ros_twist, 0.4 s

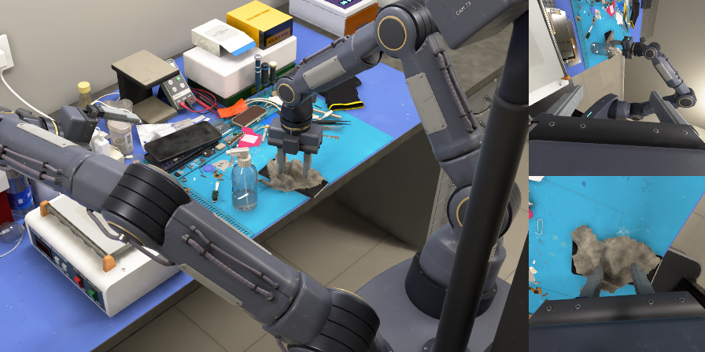R 515 -205 789, 0 0 -100, -89 -45 0, 45. L 549 214 1059, -17 -85 -50, -10 -49 87, 110. Camera -345 761 1847, 54 -55 -64, -71 -71 1

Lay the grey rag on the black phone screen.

right_twist: {linear: {x: 0.000, y: -0.001, z: 0.029}, angular: {x: 0.00, y: 0.00, z: 0.00}}
right_gripper: {position: 0.045}
left_twist: {linear: {x: 0.000, y: 0.000, z: 0.000}, angular: {x: 0.00, y: 0.00, z: 0.00}}
left_gripper: {position: 0.110}
